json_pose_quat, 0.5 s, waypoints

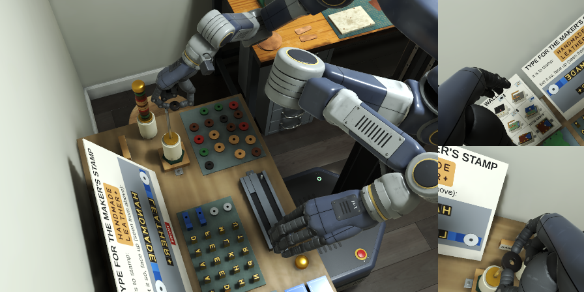R 527 -153 1081, 7 27 -96, 96 -28 -1, 13, tips 18 28 106, 17 66 108, 6 45 63, -10 43 56, -22 42 51. L 420 321 1261, 25 -4 -97, -95 16 -26, 96, tips 15 12 123, 21 -106 124, 4 -106 125, -13 -107 122, -28 -104 102. Base. Camera 669 549 2022, -19 -50 -85, -94 35 0
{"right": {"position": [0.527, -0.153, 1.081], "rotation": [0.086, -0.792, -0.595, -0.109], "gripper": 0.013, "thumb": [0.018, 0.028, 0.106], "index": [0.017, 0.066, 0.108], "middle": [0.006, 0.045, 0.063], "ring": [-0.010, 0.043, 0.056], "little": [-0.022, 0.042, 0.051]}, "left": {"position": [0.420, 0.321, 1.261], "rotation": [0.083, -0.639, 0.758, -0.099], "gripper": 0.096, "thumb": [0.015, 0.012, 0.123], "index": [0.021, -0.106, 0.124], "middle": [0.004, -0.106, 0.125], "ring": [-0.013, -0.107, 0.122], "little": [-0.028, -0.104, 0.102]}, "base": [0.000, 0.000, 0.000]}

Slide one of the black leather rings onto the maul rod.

{"right": {"position": [0.549, -0.164, 1.074], "rotation": [0.084, -0.791, -0.595, -0.110], "gripper": 0.010, "thumb": [0.017, 0.029, 0.105], "index": [0.018, 0.061, 0.106], "middle": [0.006, 0.044, 0.064], "little": [-0.021, 0.041, 0.052]}, "left": {"position": [0.420, 0.320, 1.261]}}
